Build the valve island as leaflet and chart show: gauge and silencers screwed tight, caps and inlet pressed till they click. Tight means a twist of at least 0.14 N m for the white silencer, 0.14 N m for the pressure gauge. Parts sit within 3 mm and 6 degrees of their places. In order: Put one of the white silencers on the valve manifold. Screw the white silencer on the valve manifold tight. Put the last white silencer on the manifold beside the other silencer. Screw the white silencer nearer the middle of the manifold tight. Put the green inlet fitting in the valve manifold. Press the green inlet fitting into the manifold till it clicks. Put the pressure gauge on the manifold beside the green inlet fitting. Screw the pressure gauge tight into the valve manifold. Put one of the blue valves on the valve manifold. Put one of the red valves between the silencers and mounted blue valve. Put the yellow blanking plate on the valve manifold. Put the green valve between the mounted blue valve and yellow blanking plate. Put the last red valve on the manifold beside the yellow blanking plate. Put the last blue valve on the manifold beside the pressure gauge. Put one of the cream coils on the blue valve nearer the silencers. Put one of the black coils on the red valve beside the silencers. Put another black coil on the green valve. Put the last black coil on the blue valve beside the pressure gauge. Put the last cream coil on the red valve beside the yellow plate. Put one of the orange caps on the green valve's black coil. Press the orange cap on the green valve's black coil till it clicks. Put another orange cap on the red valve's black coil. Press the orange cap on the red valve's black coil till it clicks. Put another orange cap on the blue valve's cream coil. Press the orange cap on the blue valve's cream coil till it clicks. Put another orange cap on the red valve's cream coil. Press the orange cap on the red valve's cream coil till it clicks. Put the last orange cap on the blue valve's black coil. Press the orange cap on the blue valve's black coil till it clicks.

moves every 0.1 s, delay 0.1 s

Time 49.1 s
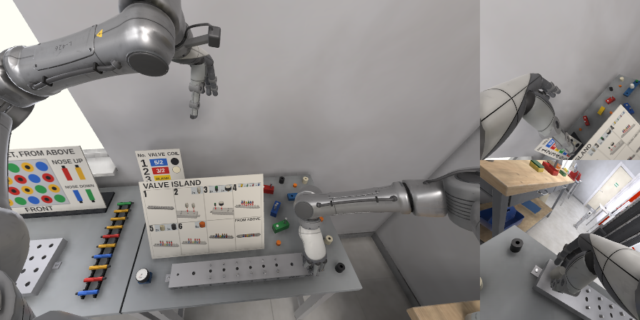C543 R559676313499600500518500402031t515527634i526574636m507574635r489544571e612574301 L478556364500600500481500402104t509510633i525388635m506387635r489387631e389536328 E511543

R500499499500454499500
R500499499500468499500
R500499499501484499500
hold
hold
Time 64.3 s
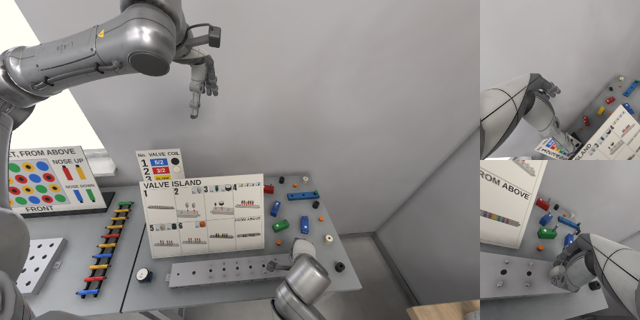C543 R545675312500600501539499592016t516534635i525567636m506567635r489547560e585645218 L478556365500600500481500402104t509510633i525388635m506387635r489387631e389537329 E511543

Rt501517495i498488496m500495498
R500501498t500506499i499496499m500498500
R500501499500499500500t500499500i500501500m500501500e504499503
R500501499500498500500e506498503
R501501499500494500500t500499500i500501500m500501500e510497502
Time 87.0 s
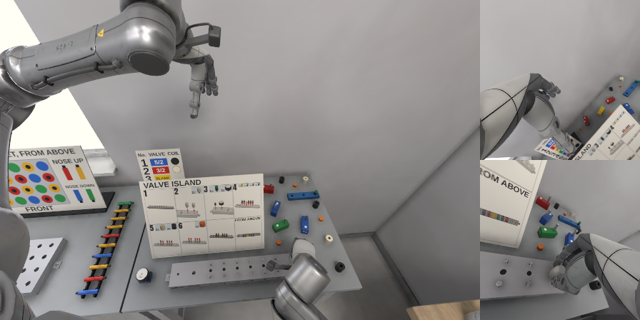C543 R545676312500600500539500592018t516532634i526567636m506566635r489547560e586644219 L478556365500600500481500402104t509510633i525388635m506387635r489387631e389536328 E511543

R500501499500483500500t500499500i500501500m500501500e528489504
R500500499500469500500t500498500i500503500m500503500
R501499499500457501500t499495500i500506500m500506500r500499503e565470514
R501499499500449501500m501507500r500499505
R501499499500444501500t500498500m501504500r500499506
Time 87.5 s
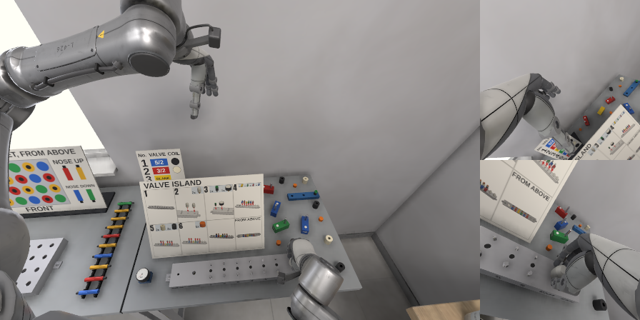C543 R545677313501600500501500600025t515529634i526571636m506570635r489547561e603638222 L478556365500600500481500402104t509510633i525388635m506387635r489387631e389537329 E511543

R500499499500443502500r500499506e569436550
R500498499499443502500r500499505
R501498499499444501500r500498504
R501498499499445501500
R501498499498446502500r500499502
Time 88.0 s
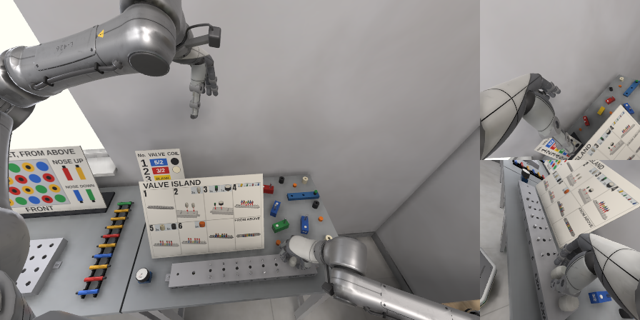C543 R544678312502600501417501555031t515527634i526574636m507574635r489544570e632607248 L478556365500600500481500402104t509510633i525388635m506387635r489387631e389536328 E511543

R502497500498447501500e489424589
R503497502499449500500
R500497500498448500500
R498496498498445500500
R497496497498443500500
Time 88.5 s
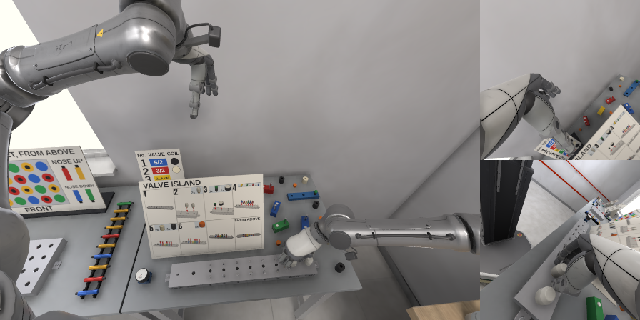C543 R545678312501600502406502467030t515528634i526574636m507574635r489543571e628576285 L478556364500600500481500402104t509510633i525388635m506387635r489387631e389536328 E511543

R498498498498443499500
R499499499498443499500e454503536
R499499499499443499500
R499499499499443498500e454497530
R499499499500443498500
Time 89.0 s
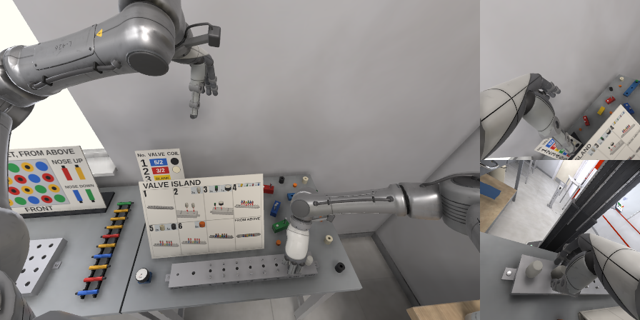C543 R545677312499600501467500406030t515528634i526574636m507574635r489543571e609577302 L478556364500600500481500402104t509510633i525388635m506387635r489387631e389536328 E511543

R499498499500443498500
R500499498500443499500e461492520
R500499498500443499500
R500499499500443499500
R500499499501447499500
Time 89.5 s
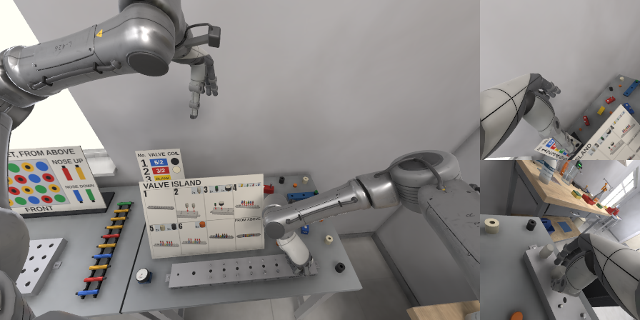C543 R545677312499600500568500427030t515528634i526574636m507574635r489543572e591574313 L478556364500600500481500402104t509510633i525388635m506387635r489387631e389536328 E511543

R500499498501453499500
R500499498501468499500
R500499498500485499500
R500499499500496500500
hold
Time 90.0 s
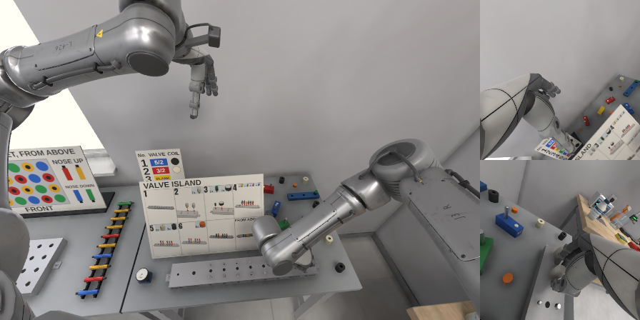C543 R545677312501600500599499485030t515528634i526574636m507574635r489543572e583571316 L478556364500600500481500402104t509510633i525388635m506387635r489387631e389536328 E511543

Rt500499500i499498499
Rt500503500i499495499m500497500
Rt501504500i500494500m500496500
R501498498500501500500i500496500m500496500
R501497498t500503500i500496500m500496500
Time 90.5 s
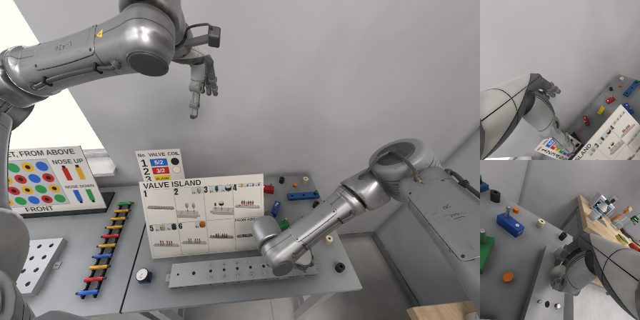C543 R545677312500600500599500486024t515530634i526569635m507571635r489543572e583570316 L478556364500600500481500402104t509510633i525388635m506387635r489387631e389536328 E511543

Rt500503500i500495500m500496500
R500499499501501500500t500498500i500498500m500496500
R500499499501503500500i500501500m500495500
R500499499500505500500m500498500
R500499499500514500500t501513497i499492498m500495498r500500498
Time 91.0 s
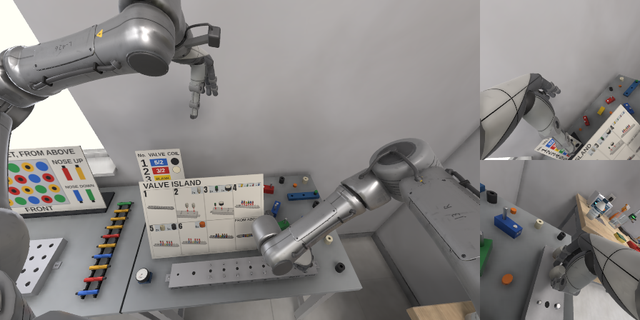C543 R545676312501600501598500482022t515529634i526568636m507567636r489543572e583570316 L478556364500600500481500402104t509510633i525388635m506387635r489387631e389536328 E511543

R500500499500527500500t502525493i498486496m499490495r500500497
R501500499500540501500t503532489i497482494m499486493r500500497
R501500499500550501500t503529489r500500497
R501500499500555500500t503529489i497483494r500500497
R501500499500556500500t503529489r500500497e528507487
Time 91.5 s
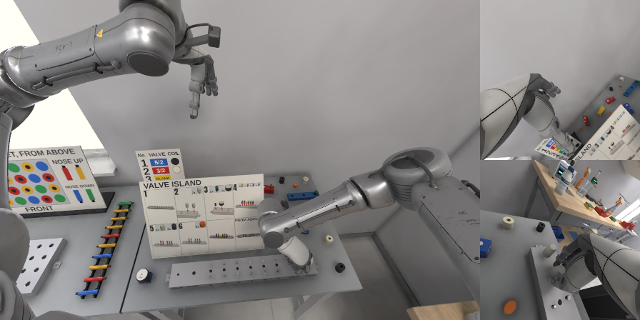C543 R545676312501600501569500428016t516534634i526566636m507565635r489544568e589573313 L478556364500600500481500402104t509510633i525388635m506387635r489387631e389536328 E511543

R501500499500556501500t503529489r500500497
R501500499500556501500t503529489r500501497
R502500498500556501500t503529489r500501497e540504476
R502500498500556501500t503529489r500501497
R501500498500556501500t503529488
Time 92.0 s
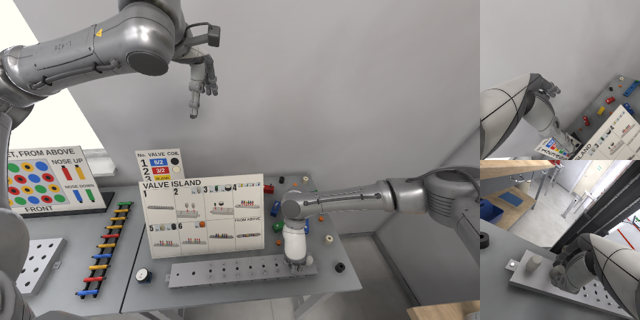C543 R544676312501600500478501402016t516533634i527566636m507565635r489545563e606576304 L478556364500600500481500402104t509510633i525388635m506387635r489387631e389536328 E511543

R501500498500555501500t503529488r500501498e541502467
R502500498500556501500t503529488
R502500498501556501500t503529488r500502499
R502501498501556500500t502529488
R500500497501554501500t502528489i496483493e532525446
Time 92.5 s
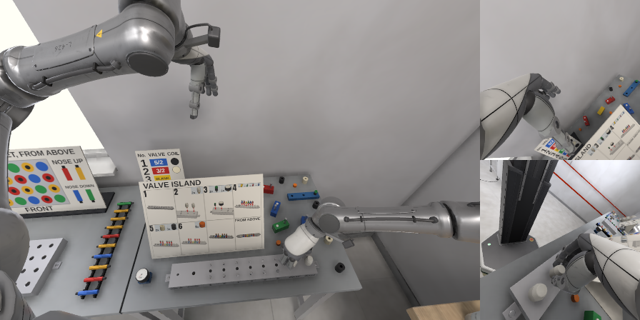C543 R545676312501600500407501464016t516534634i527566636m507566635r489546560e626577288 L478556364500600500481500402104t509510633i525388635m506387635r489387631e389536328 E511543

R499500496501553502500t502528489i496482493
R499500496501554502500t502529489e515570414
R499500497501556501500t502529489i497483494
R499500497502557500500t502530489
R499500497502557500500t502529489
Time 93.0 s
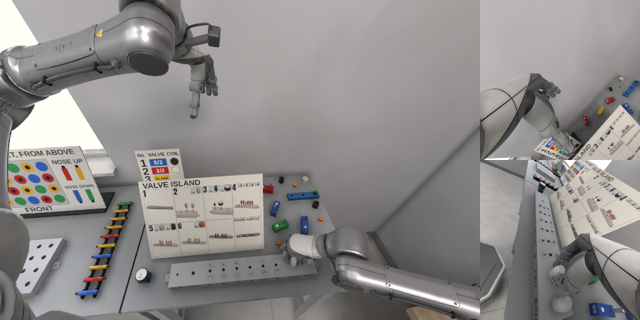C543 R544676312500600498417501556016t516534634i526566636m507565635r489547560e634601253 L477556364500600500481500402104t509510633i525388635m506387635r489387631e388536328 E511543

R499500498502557500500t502529489
R498500498501557499500t502529488
R498500498501557499500t502529488e425556463
R499500499501553499500t502529488
R499500499501546499500t502529488
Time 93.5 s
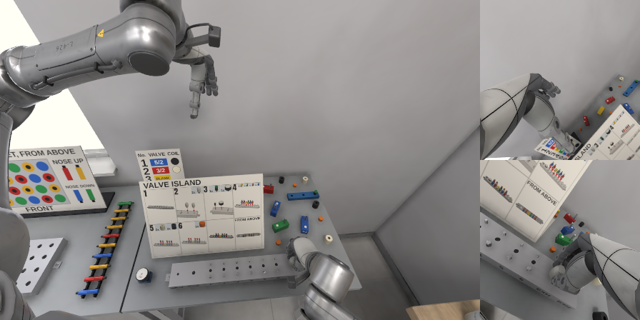C543 R545677313499600500502500600016t516534634i527566636m507565635r489547560e608634224 L478556365500600500481500402104t509510633i525388635m506387635r489387631e389537329 E511543

R499500499500533499500t502529488i496483493m499488495
R499499499500517499500t502529488
Rt502529488
Rt502529488
Rt502529489
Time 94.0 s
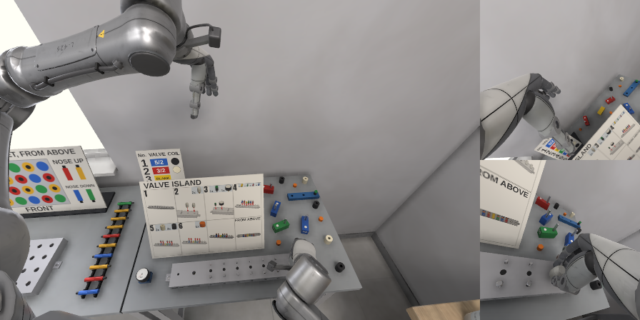C543 R545677312499600500540500592015t516534634i526566636m506565635r489547560e587644219 L478556365500600500481500402104t509510633i525388635m506387635r489387631e389537328 E511543

R499500499t501515495i498491497m500494497
Rt500500499i500499500m500499500
R500501499500499500500t500499500i500501500m500501500
R500502499500497500500
R500501499500488500500t500501500i500501500m500501500e520493505
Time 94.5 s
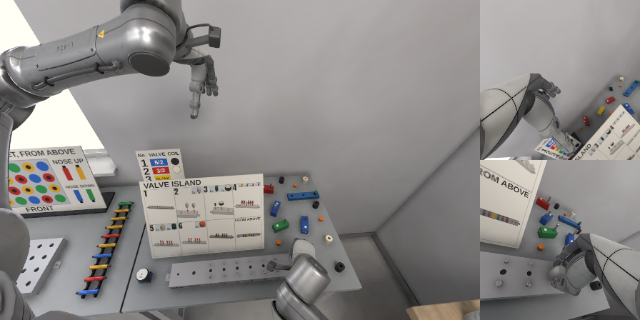C543 R545677313500600501539500592019t515531633i526567636m506566635r489547560e587644219 L478556365500600500481500402104t509510633i525388635m506387635r489387631e389537329 E511543

R500501499500474500500t500500499i500501500m500501500
R500500499500460500500t499496500i500505500m500505500
R501500499500449500500t499494500i500506500m501508500r500498505e573459523
R501499498500443501500
R501498498500441501500t500499501m501503500r500499506
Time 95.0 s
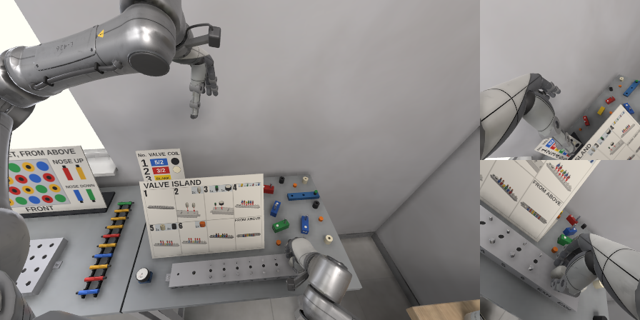C543 R544678313502600500478500598029t515527634i526572636m506573635r489546563e608634225 L478556365500600500481500402104t509510633i525388635m506387635r489387631e389537329 E511543

R500498499499441502500r500499506
R500498499499441502500r500499505
R501498500499443502500r500499504
R502497500499447501500r500499502
R503497501498450500500
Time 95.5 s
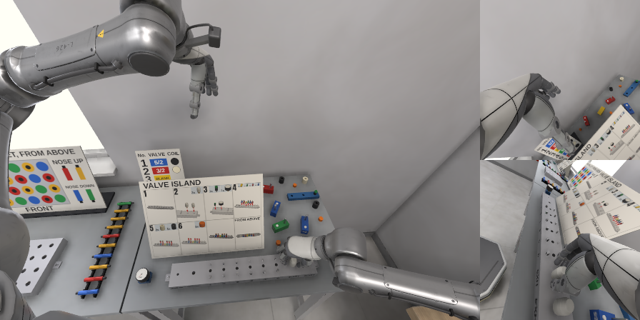C543 R544678312501600501405500531031t515527634i526574636m507574635r489544570e635600255 L478556364500600500481500402104t509510633i525388635m506387635r489387631e389536328 E511543

R502498500498451500500e475435582
R501497500498451500500
R499497499498448500500
R498496498498444500500
R498497498498447500500
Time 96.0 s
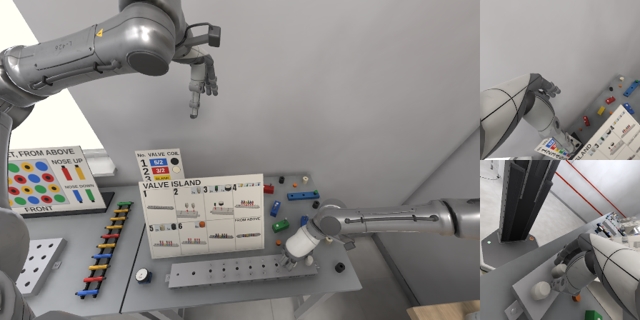C543 R545678312501600502411501455030t515527634i526574636m507574635r489543571e625574289 L478556364500600500481500402104t509510633i525388635m506387635r489387631e389536328 E511543

R498498499498454499500e462503530
R498499499499470499500
R499499499499486499500
hold
hold
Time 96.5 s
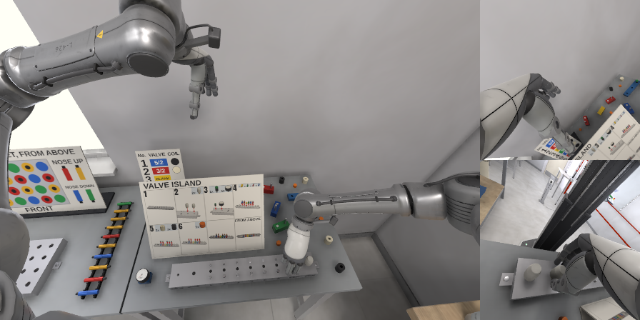C543 R545677312500600500456500410030t515527634i526574636m507574635r489543571e613576300 L478556364500600500481500402104t509510633i525388635m506387635r489387631e389536328 E511543

R500499498t500502500i500497500m500499500
R500498498500501500500t501505500i500494500m500496500
Rt501506500i500493500m500495500
R500498499t501505500i500493500m500495500
R500498498500501500500t500500499i500493499m500495500
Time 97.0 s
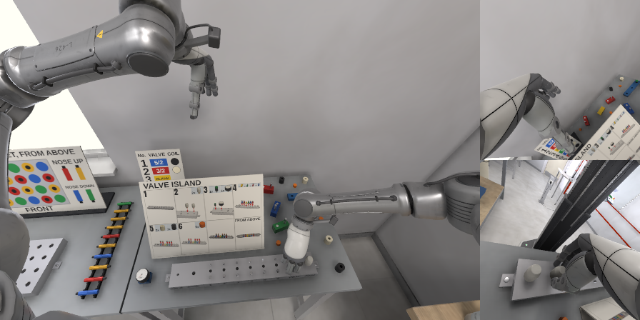C543 R545677312500600500456500410022t515531635i526568636m507570635r489543571e612576300 L478556364500600500481500402104t509510633i525388635m506387635r489387631e389536328 E511543

R500498498501502500500i500493499m500495500
R500499498501504500500i499499499m500495500
R500499499500508500500t500501500m500495500
R500499500500519500500t501508499i499495499m500498499
R500499500500531500500t502519495i498489497m499493496r500500497e521498484
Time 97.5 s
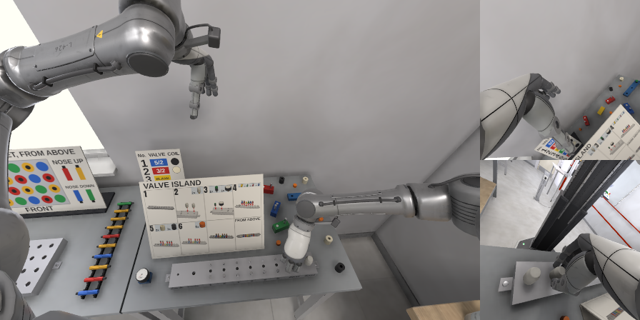C543 R544677312500600500448500415020t515529634i526565635m507565636r489543571e614576299 L478556364500600500481500402104t509510633i525388635m506387635r489387631e389536328 E511543

R501499499501544500500t502525492i498486495m499490494
R502500499501551500500t503527490i497485494m499489494r500500497
R502500499501553501500t503529489i497483493m500488494r500500497
R501500498501551501500t503529489i496483493r500500497e533520452
R500499497501550502500t502528489i496482493m500487494r500500497
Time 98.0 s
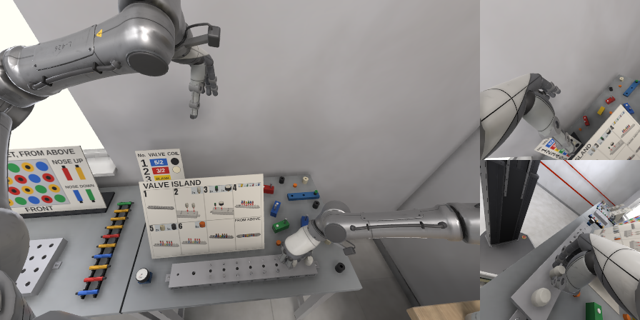C543 R544677312501600500402501478016t516532634i527564636m507565635r489543567e627574287 L478556364500600500481500402104t509510633i525388635m506387635r489387631e389536328 E511543

R500499496501550502500t502529489r500500497
R500499496501552501500t503529489r500501497
R499499496501554500500t503529489i495484494r500501497
R499499496502556500500t503529489
R499499497502556500500t503529489r500501498
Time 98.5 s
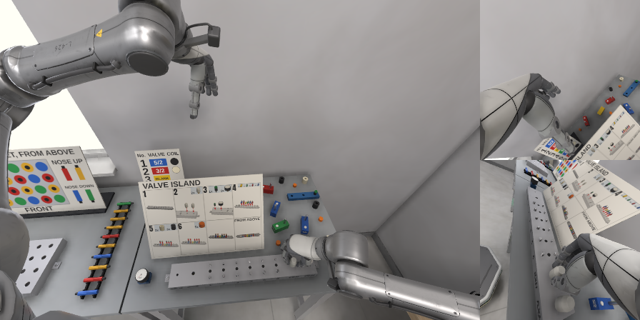C543 R544676312500600499422501563016t516532634i527564636m507565635r489544562e634603251 L477556364500600500481500402104t509510633i525388635m506387635r489387631e388536328 E511543

R500499497501556500500t503529489
R499499497501556500500t503529488r500501499
R499499497501553499500t503529489r499502499
R500499497501546499500t503528489
R500499498500532499500t503528489m498484492
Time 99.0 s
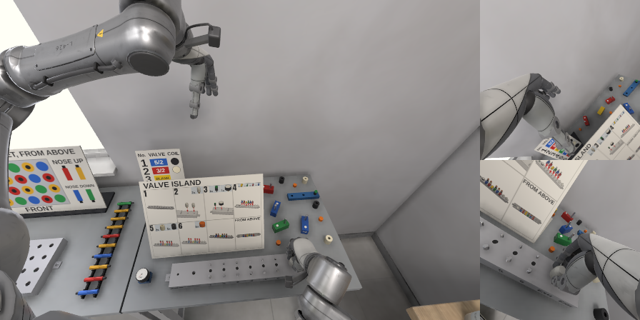C543 R544677312499600500505500600016t516533634i526564636m508567636r489546560e607635224 L478556364500600500481500402104t509510633i525388635m506387635r489387631e389536328 E511543

R501500498500516498500t502527489
Rt502526490m498481491
R503499497500502499500t502526490i497486494
R504499497t502526490
Rt502525491m500482492
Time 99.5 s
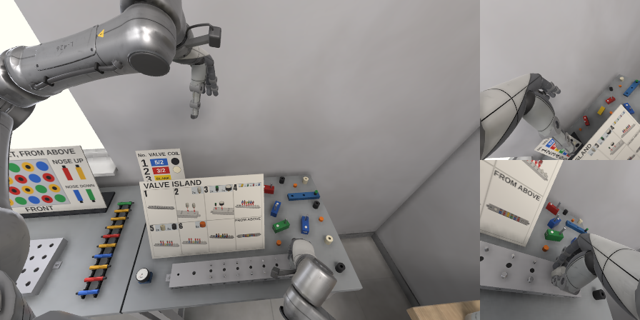C543 R544677312499600501526499597014t516534633i526562635m506568636r488547560e595641220 L478556364500600500481500402104t509510633i525388635m506387635r489387631e390536328 E511543

R504500497t501512497i499494498m500491497
R504501497t500499500i500501500m499500500
R503502498m499500500
R503503498i499501500m499500500
R503500498t500499500m500500499
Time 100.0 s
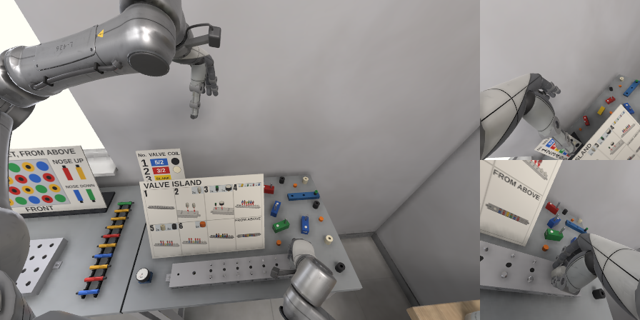C543 R544677312500600501526499597018t516533633i526564636m506570636r488547560e595641221 L478556364500600500481500402104t509510633i525388635m506387635r489387631e390536328 E511543

R503495498t500499500i499501500m500501500e504499505
R502486499t499495500i499504499m500505499r500499501
R502476499t499494500i499508498m501505499r500498505
R503472503i499508498m501503499r501497507
R506474510t500499501i500505500m501500500r501497507
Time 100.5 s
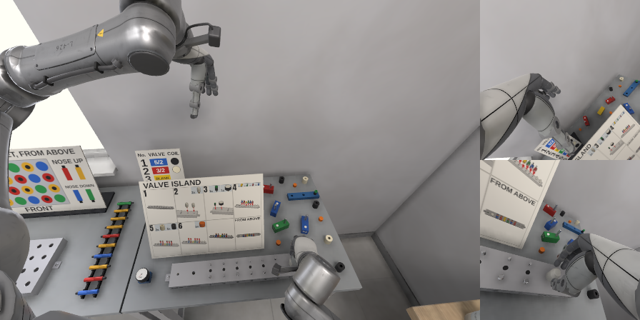C543 R545670312500600501526499596029t515528633i525571635m506574635r489545563e595641222 L478556364500600500481500402104t509510633i525388635m506387635r489387631e389536328 E511543

R511480523i500501501r500499506
R517486535i501499501r500500504e509492532
R523492543r500500503e512489536
R526496547i500499500e513488535
R526499548r500500501
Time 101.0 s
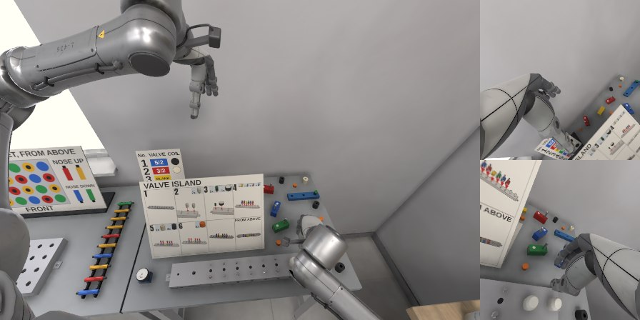C543 R553663328500600500526500596030t515527634i526574635m507574635r489543571e598639235 L478556365500600500481500402104t509510633i525388635m506387635r489387631e389537328 E511543

R525501548
R526503548
R527504548
R528504548e507485531
R529505547e506483532
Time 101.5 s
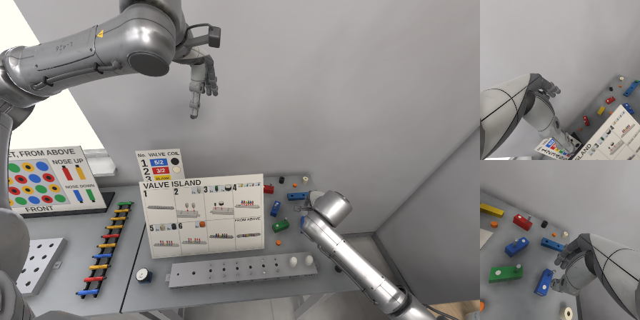C543 R566665353500600499526501596030t515528634i525573635m507574635r489543571e602633251 L478556364500600500481500402104t509510633i525388635m506387635r489387631e389536328 E511543

R529505547
R528505547
R527505546
R526505544
R522505538
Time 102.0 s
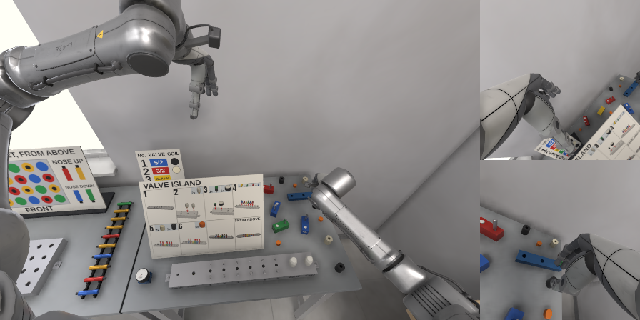C543 R581668377500600499526501596030t515528634i525573635m507574635r489543571e603625267 L478556364500600500481500402104t509510633i525388635m506387635r489387631e389536328 E511543

R518504530
R512505519
R506507509
R502506502
hold
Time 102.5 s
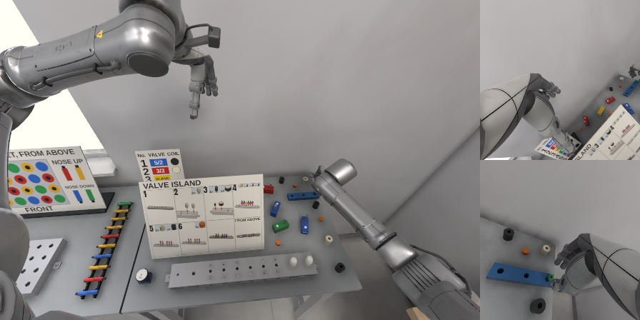C543 R587671389500600500526500596030t515528634i525573635m507574635r489543571e600619277 L477556364500600500481500402104t509510633i525388635m506387635r489387631e389536328 E511543

hold
R500500499
Rt500501500
R500503499
R501508499500499500500t501509498i500496499m500496499r500500499
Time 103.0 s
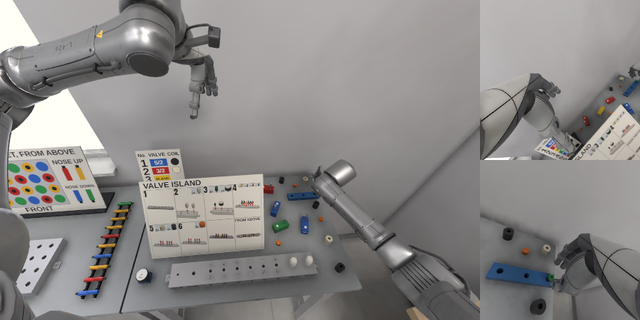C543 R587672389500600501526499596029t515528634i525573635m507574635r489543571e600620277 L478556364500600500481500402104t509510633i525388635m506387635r489387631e389536328 E511543

R501514498t500502500i500498500m500498500r500500499
R500517499t500505499i500498500m500498500
R500518499t501514496i499493499m500493498r500500498
R500514499500500500500t500501500i500499500m500499500r500500501
R500507498t499496501e498499504
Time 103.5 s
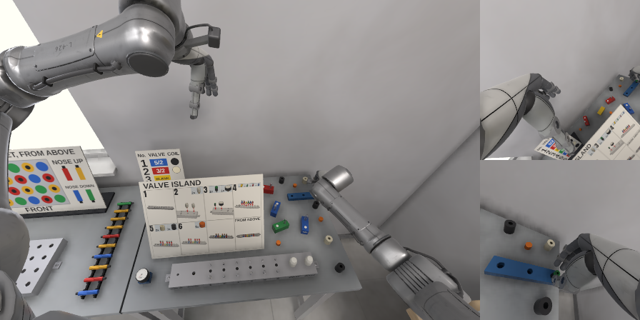C543 R588680389500600500526500597013t517539632i525568635m507568634r489543570e597621277 L478556364500600500481500402104t509510633i525388635m506387635r489387631e389536328 E511543

R500502498t498490503
hold
Rt500498500
Rt500502499
Rt501506499i500497500m500497500
Rt501505500i500496500m500495500
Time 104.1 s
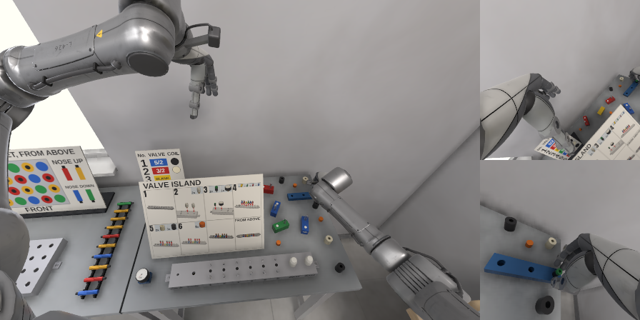C543 R588681389500600500526500597022t515532634i525570635m507570635r489543571e597621277 L478556364500600500481500402104t509510633i525388635m506387635r489387631e389536328 E511543

Ri500496500
Rt500503500i500496500m500495500
Rt500503500i500496500m500495500
Rt501503500i500495500m500495500
Rt501503500i500495500m500495500
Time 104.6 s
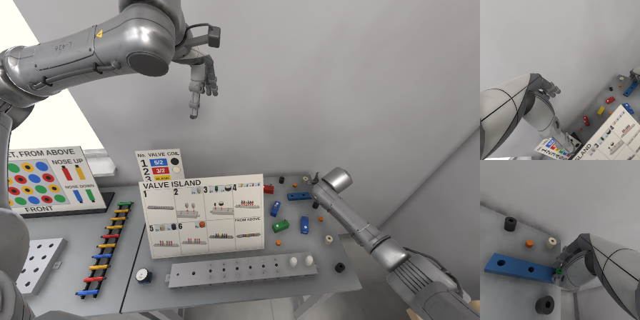C543 R588681389500600500526500597009t516537634i525564635m507563635r489543571e597621277 L478556364500600500481500402104t509510633i525388635m506387635r489387631e389536328 E511543

Rt500499500i500495500m500499500
Ri500495500m500501500
Rt501506498i500498499m500497498
R500496499t502515496i499496498m499493497r500500497
R500491499t502515496
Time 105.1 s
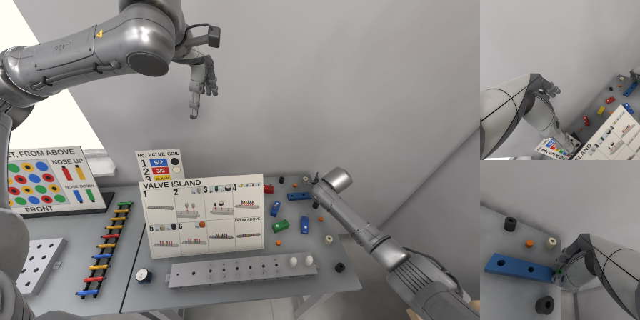C543 R588681389500600500526500597007t516537634i526559636m507561635r489543571e597621277 L478556364500600500481500402104t509510633i525388635m506387635r489387631e389536328 E511543

R500482498t501514496i498495498r500500497
R499472496t501514495i498493497m500492496r500500497
R494465489t501513495r500500497
R488463479t501515495i499492497m500491496r500500497
R481468467t501517494i498491497m499490496r500501497
